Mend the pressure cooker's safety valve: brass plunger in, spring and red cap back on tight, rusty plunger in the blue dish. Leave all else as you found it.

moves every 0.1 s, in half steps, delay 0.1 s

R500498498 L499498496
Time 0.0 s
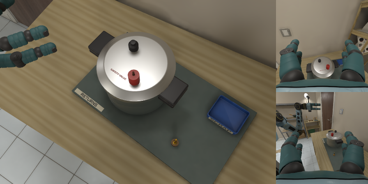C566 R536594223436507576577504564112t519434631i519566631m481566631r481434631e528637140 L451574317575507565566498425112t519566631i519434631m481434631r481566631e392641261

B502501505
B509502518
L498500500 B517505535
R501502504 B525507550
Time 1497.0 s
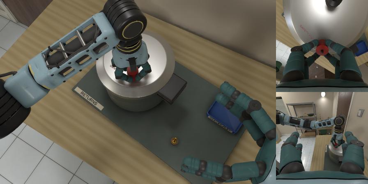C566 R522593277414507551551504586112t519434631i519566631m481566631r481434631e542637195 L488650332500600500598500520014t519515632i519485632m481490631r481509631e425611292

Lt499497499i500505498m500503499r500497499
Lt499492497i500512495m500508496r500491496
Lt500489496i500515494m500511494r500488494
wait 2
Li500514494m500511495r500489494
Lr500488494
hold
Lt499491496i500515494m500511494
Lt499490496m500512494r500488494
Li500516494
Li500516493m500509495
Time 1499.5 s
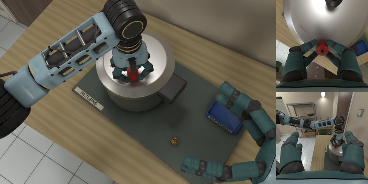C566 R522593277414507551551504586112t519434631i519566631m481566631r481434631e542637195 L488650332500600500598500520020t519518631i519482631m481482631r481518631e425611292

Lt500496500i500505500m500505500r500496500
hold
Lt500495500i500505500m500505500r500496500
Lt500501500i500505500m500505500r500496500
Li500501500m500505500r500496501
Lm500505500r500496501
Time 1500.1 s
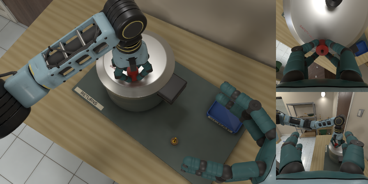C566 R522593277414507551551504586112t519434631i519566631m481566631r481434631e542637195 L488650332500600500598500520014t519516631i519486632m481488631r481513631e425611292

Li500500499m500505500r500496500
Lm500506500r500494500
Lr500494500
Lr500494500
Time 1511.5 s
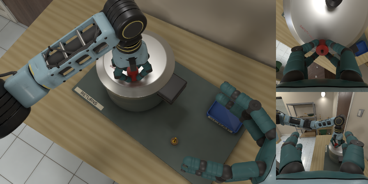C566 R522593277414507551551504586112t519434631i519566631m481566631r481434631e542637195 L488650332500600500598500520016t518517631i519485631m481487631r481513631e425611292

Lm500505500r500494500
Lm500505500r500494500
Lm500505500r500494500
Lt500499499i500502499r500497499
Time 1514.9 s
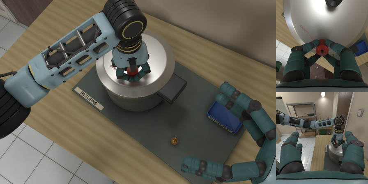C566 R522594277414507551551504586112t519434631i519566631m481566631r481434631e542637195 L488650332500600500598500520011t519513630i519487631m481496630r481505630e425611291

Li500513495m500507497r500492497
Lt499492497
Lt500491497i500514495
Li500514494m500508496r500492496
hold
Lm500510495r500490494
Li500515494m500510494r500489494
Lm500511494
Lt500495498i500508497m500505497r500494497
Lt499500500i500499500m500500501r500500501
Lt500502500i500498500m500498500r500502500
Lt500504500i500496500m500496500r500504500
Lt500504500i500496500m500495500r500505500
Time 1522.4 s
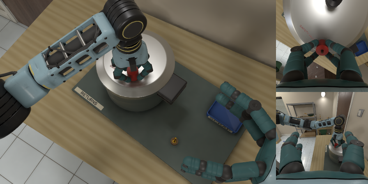C566 R522593277414507551551504586112t519434631i519566631m481566631r481434631e542637195 L488650332500600500598500520014t519515631i519485631m481485631r481515631e425611292

Li500500499m500504501r500496501
Li500500499m500504500r500496500
Lm500504500r500495500
Lm500505500r500494500
Lm500505500
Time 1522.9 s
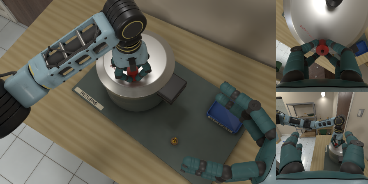C566 R522593277414507551551504586112t519434631i519566631m481566631r481434631e542637195 L488650332500600500598500520016t519517631i519485631m481490631r481510631e425611292

Lm500505500r500494500
Lt500496499i500505499m500504498r500495498
Lt500491497i500512496m500509495r500489494
Lt500487495i500518492m500515491r500484490
Lt500492497i500512495m500511494r500489494
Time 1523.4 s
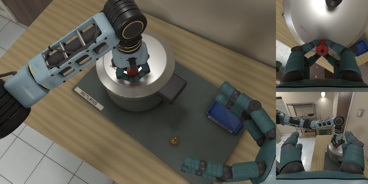C566 R522594277414507551551504586112t519434631i519566631m481566631r481434631e542637195 L488650332500600500598500520011t519514631i519487630m481494630r481506631e425611291

Lm500510495
Lm500505497r500493496
Lm500507497r500492496
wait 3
Lt500495498i500508497m500505497r500494497
Lt500498499i500503499m500502499r500498499
Lt500501500i500499500m500499500r500501500
Lt500503500i500497500m500497500r500503500
Lt500504500i500496500m500495500r500504500
Lm500496500r500504500
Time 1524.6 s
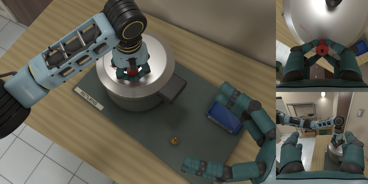C566 R522593277414507551551504586112t519434631i519566631m481566631r481434631e542637195 L488650332500600500598500520018t519517631i519483631m481494629r481506630e425611291

Lm500497500
Lt500498500i500501500m500498500r500502500
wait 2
Li500501500r500501500
hold
Lt499496500i500504500m500500502r500499501
hold
Lt499501500i500504500m500501501r500498501
Lt500502500i500499500m500503501r500497501
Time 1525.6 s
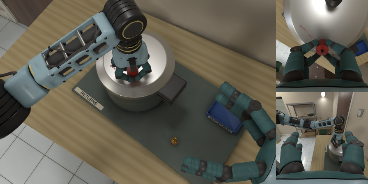C566 R522593277414507551551504586112t519434631i519566631m481566631r481434631e542637195 L488649332500600500598500520015t518516631i519485631m481492631r481509631e425611292

Lm500504500r500496500
Lt500499500i500502500m500501500r500499500
Lt500494498i500509497m500506496r500493496
Lt500491497i500514495m500511494r500488494
Lr500488494
Li500513495
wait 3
Lt500495498i500509496m500508496r500492496
Lt500498500i500503499m500503499r500497499
Lt500501500i500499500m500499500r500501500
Lt500503500i500497500m500497500r500503500
Lt500504500i500496500m500496500r500504500
hold
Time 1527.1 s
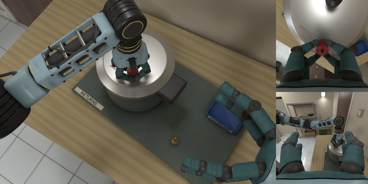C566 R522593277414507551551504586112t519434631i519566631m481566631r481434631e542637195 L488650332500600500598500520016t519517631i519484631m481492630r481508631e425611292

Lm500497500
Lt500498500i500501500
Li500501500
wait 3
Lt500496500i500504500m500503501r500496500
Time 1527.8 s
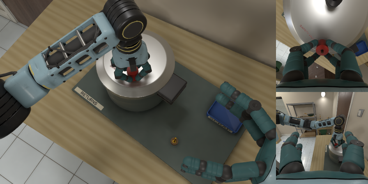C566 R522593277414507551551504586112t519434631i519566631m481566631r481434631e542637195 L488650332500600500598500520016t519516631i519484631m481489630r481511631e425611292

hold
Lt500501500i500505500m500503501r500496500
Li500499500m500505500r500495500
Lt500498499i500502499m500501499r500499499
Lt500493498i500509496m500507496r500493496
Lt500490497i500514495m500512494r500488494
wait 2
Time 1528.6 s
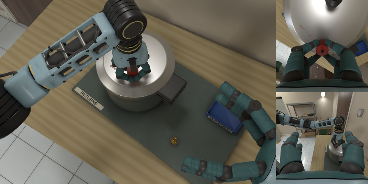C566 R522593277414507551551504586112t519434631i519566631m481566631r481434631e542637195 L488650332500600500598500520012t519514630i519486631m481493630r481507630e425611292

Li500512495
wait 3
Lt499495498i500509496m500507496r500492496
Lt500498499i500503499m500502499r500497499
Lt500501500i500499500m500499500r500501500
Lt500503500i500497500m500497500r500503500
Lt500504500i500496500m500496500r500504500
hold
Lm500497500r500503500
Lt500498500i500501500
Li500501500
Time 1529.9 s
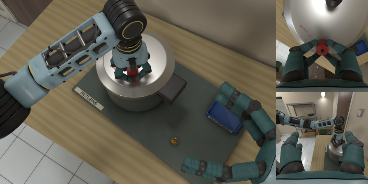C566 R522593277414507551551504586112t519434631i519566631m481566631r481434631e542637195 L488650332500600500598500520019t519517631i519482631m481489630r481511630e425611292

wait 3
Lt499496501i500504500m500503501r500497501
hold
Lt500501500i500504500r500496501
Li500499500m500505500r500495500
Li500499500m500505500r500494500
Lt500495499i500505499m500503499r500496498
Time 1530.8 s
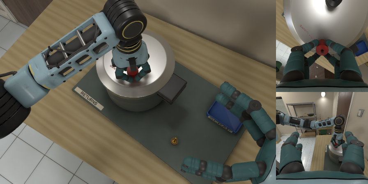C566 R522593277414507551551504586112t519434631i519566631m481566631r481434631e542637195 L488650332500600500598500520016t519517631i519484631m481492631r481508632e425611292

Lt500491498i500511496m500508496r500491495
Lt500490497i500514495m500511494r500488493
hold
Lt499492497i500514495
Li500513495m500510495
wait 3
Lt500494498i500510496m500508496r500491496
Lt500498499i500503499m500503499r500497499
Lt500501500i500499500m500499500r500501500
Lt500503500i500497500m500497500r500503500
Lt500505500i500495500m500495500r500505500
Lt500505500i500495500m500488500r500511500
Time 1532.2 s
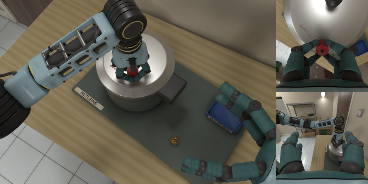C566 R522593277414507551551504586112t519434631i519566631m481566631r481434631e542637195 L488650332500600500598500520016t519516631i519484631m481492631r481508631e425611292

Lt499504500m500487500r500512500
Lt499499500i500501500m500492500r500508500
Lt500498500i500501500m500498500r500502500
Lt500498500
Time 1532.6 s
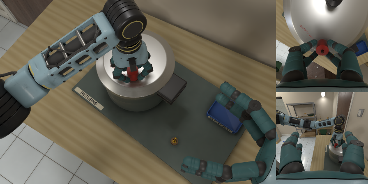C566 R522593277414507551551504586112t519434631i519566631m481566631r481434631e542637195 L488650332500600500598500520021t518519631i519481631m481481631r481519631e425611292

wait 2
Lt500495500i500505500m500504500r500495500
hold
Lt500495500i500505500m500504500r500495500
Lt500501500m500504500r500495500
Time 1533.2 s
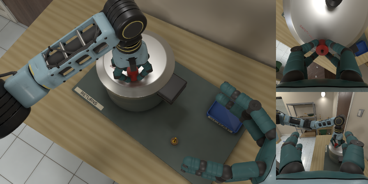C566 R522593277414507551551504586112t519434631i519566631m481566631r481434631e542637195 L488650332500600500598500520014t519515631i519485631m481485631r481514631e425611292

Li500500499m500504500r500495500
Lm500504500r500495500
Lm500504501r500495500
Lm500504500r500495500
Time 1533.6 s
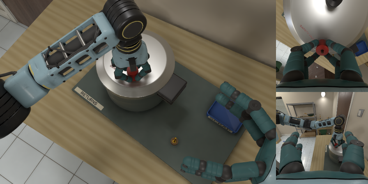C566 R522593277414507551551504586112t519434631i519566631m481566631r481434631e542637195 L488650332500600500598500520016t519517631i519484631m481489631r481509631e425611292

Lm500505500r500495500
Li500500501m500506500
Lt500495499i500506499m500505498r500494497
Lt500491496i500513495m500510494r500487493
Lt500487495i500518492m500516490r500482490
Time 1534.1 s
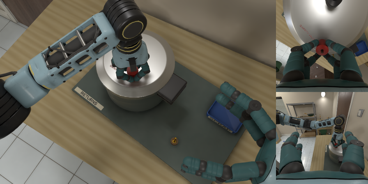C566 R522593277414507551551504586112t519434631i519566631m481566631r481434631e542637195 L488650332500600500598500520013t519515631i519486631m481493631r481506631e425611291

Lt500493497i500511495m500511494r500488493
Lt500493498i500511496r500488494
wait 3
Lt500495499i500509497m500508497r500491496
Lt500498500i500503499m500503499r500497499
Lt500501500i500499500m500499500r500501500
Lt500503500i500497500m500497500r500503500
Lt500504500i500496500m500496500r500504500
hold
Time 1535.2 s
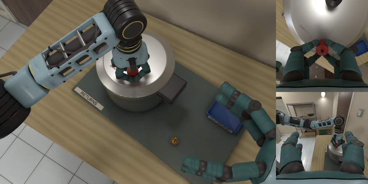C566 R522593277414507551551504586112t519434631i519566631m481566631r481434631e542637195 L488650332500600500598500520017t519517631i519483631m481491630r481508631e425611292

Lm500497500r500503500
Lt500499500i500501500
Lt500498499r500502499
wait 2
Lr500500501
Lr500499501
Lr500499500
hold
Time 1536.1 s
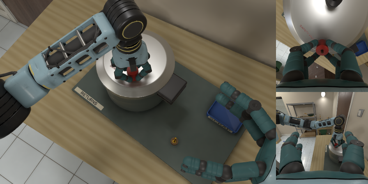C566 R522593277414507551551504586112t519434631i519566631m481566631r481434631e542637195 L488650332500600500598500520017t519517630i519483631m481488631r481511631e425611292

hold
Lt499497501i500504500m500504501r500496500
hold
Lt500501500i500505500m500504500r500496500
Lt500502500i500499500m500506500r500495500
Lt500496499i500504499m500504498r500497499
Lt500491498i500510496m500509496r500491496
Lt500489496i500514494m500511494r500489494
Lm500511494
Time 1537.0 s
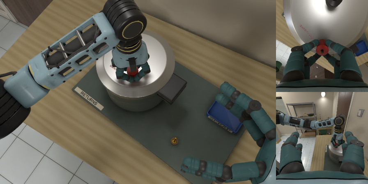C566 R522593277414507551551504586112t519434631i519566631m481566631r481434631e542637195 L488650332500600500598500520012t519514631i519486631m481494631r481507631e425611292

Lt500492497i500513495r500489495
Lm500509496r500491496
Li500514495m500507497
L498498500
Lt499491497m500509495r500491495
Li500514494
Li500515494m500510495r500490495
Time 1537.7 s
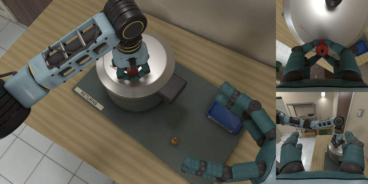C566 R522593277414507551551504586112t519434631i519566631m481566631r481434631e542637195 L488650332500600500598500520011t519514631i519486631m481497629r481504629e425611291

hold
Lt500490496i500517492m500512494r500488494
Lt500495498i500509497m500506497r500494497
Lt499500500i500499500m500500499r500500499
Lt500502500i500498500m500498500r500502500
Lt500504500i500496500m500496500r500504500
Lt500504500i500496500m500495500r500505500
Lr500505500
Lt500501500m500496500r500504500
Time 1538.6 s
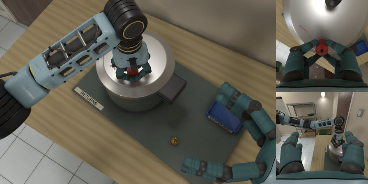C566 R522593277414507551551504586112t519434631i519566631m481566631r481434631e542637195 L489650332500600500598500520021t519518631i519481631m481493629r481508629e425610291

Lt500498500i500501500m500497500r500503500
Lt500498500
Lr500501500
Lr500499500
hold
Lt500496500i500505500m500500502r500499502
Lr500499502
Lt500496500i500506500m500501502r500498501
Lt500501500i500500499m500503501r500496500
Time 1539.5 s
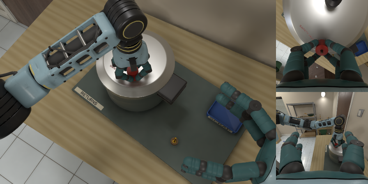C566 R522593277414507551551504586112t519434631i519566631m481566631r481434631e542637195 L488650332500600500598500520014t519515631i519485632m481491631r481509631e425610292

Li500500499m500504500r500495500
Lt500499500i500503499m500503500r500497500
Lt500493498i500510497m500506497r500494497
Lt500490496i500515494m500511494r500490494
Li500515494m500511494r500489494
Lt499491497
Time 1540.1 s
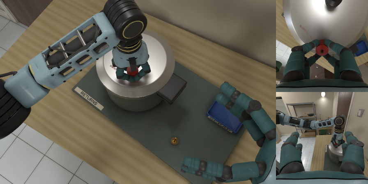C566 R522593277414507551551504586112t519434631i519566631m481566631r481434631e542637195 L488650332500600500598500520010t519513631i519487631m481495629r481505630e425610291

Li500515495
Li500514495r500493497
Lm500508497
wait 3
Lt500494497i500511496m500506497r500494497
Lt500498499i500504499m500502499r500498499
Lt500501500i500499500m500499500r500501500
Lt500503500i500497500m500497500r500503500
Lt500505500i500495500m500495500r500505500
Lt499506500i500495499m500488500r500512500
Li500495499m500486500r500513500
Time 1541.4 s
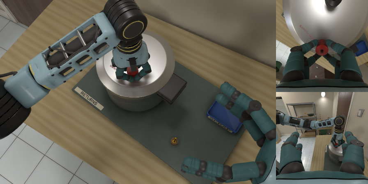C566 R522593277414507551551504586112t519434631i519566631m481566631r481434631e542637195 L489650332500600500598500520020t519518631i519482631m481490630r481511630e425610291

Lt499500500i500500499m500487501r500510501
Lt500498500i500501500m500495501r500503501
Lm500500501
Lm500502500
Li500501500m500502500r500499500
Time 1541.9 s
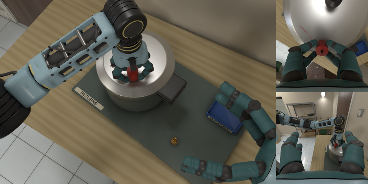C566 R522593277414507551551504586112t519434631i519566631m481566631r481434631e542637195 L488650332500600500598500520021t518518631i519481631m481481631r481519631e425610292

Lt500495500i500504500m500505500r500495500
Li500504500m500505500
Lt500495500i500504500m500505500r500495500
Lt500501500i500504500m500505500r500495500
Lt500501500i500499500m500505500r500495500
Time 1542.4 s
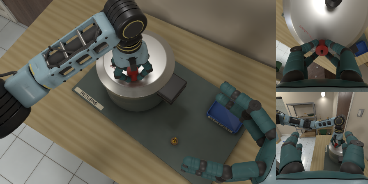C566 R522593277414507551551504586112t519434631i519566631m481566631r481434631e542637195 L489650332500600500598500520013t518514631i519485631m481486631r481514631e425610292

Li500499500m500505500r500495500
Lm500505500r500499500
Lt500497498i500505498m500504498r500496498
Lt500492497i500512496m500510495r500490495
Lt500488496i500518493m500516492r500484492
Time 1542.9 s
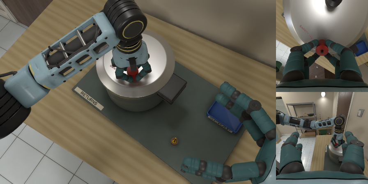C566 R522593277414507551551504586112t519434631i519566631m481566631r481434631e542637195 L488650332500600500598500520013t518515631i519485631m481491631r481510631e425610291

Lt500492498i500512496m500510496r500490496
Lm500507496r500493497
Lt500493497i500512495m500505497r500496498
Lm500505498
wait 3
Lt500495498i500510496m500504498r500496498
Lt500498500i500503499m500501500r500499500
Lt500501500i500499500m500499500r500501500
Lt500503500i500497500m500497500r500503500
Lt500504500i500496500m500496500r500504500
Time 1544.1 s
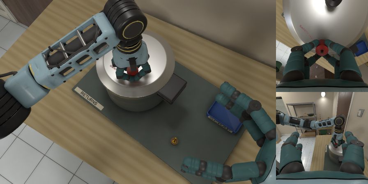C566 R522593277414507551551504586112t519434631i519566631m481566631r481434631e542637195 L489650332500600500598500520013t519514631i519485631m481494630r481507629e425610291

Lt500503500
Lm500497500r500503500
Lt500499500i500501500
Lm500498500
Lr500501500
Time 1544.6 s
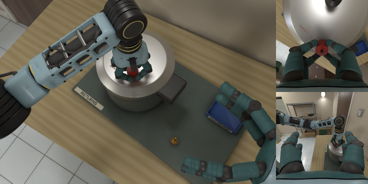C566 R522593277414507551551504586112t519434631i519566631m481566631r481434631e542637195 L489650332500600500598500520017t519516631i519483631m481489630r481511629e425610291

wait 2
Lt499496501i500504501m500501502r500500502
Lr500499502
Lt499495500i500505500m500502501
Lt500500499i500500499m500505500r500496500
Lr500495500
Lm500506500r500495500
Lt500499500i500501500m500503500r500497500
Lt500494498i500508497m500507496r500494496
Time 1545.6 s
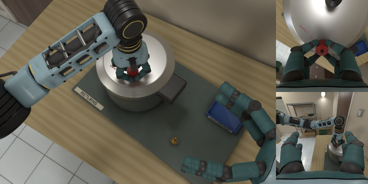C566 R522593277414507551551504586112t519434631i519566631m481566631r481434631e542637195 L488650332500600500598500520014t519515631i519484631m481493632r481508632e425610291

Lt500490496i500515494m500513492r500488493
Lt500488495i500519492m500517490r500484491
Lt500492497i500512495m500511494r500490495
Lt499492497i500514494
Lt499490497i500516494m500509496r500491496
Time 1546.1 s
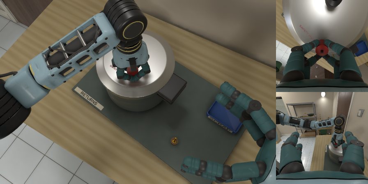C566 R522593277414507551551504586112t519434631i519566631m481566631r481434631e542637195 L488650332500600500598500520011t519513631i519486631m481496630r481504630e425611291

Lt499489496i500518493m500511495r500490495
Lt499490496i500516494m500509496r500491496
Lt499489495i500517492m500511494r500490495
hold
Lt500493497i500513494m500507497r500494497
hold
Lt500496499i500507498m500503499r500497499
Lt500499500i500501500m500500499r500499500
Lt500502500i500498500m500498500r500502500
Lt500504500i500496500m500496500r500504500
Lt499505499i500495499m500489500r500511500
Lt499506500i500495500m500486501r500514501
Lt499502500i500497500m500485501r500514501
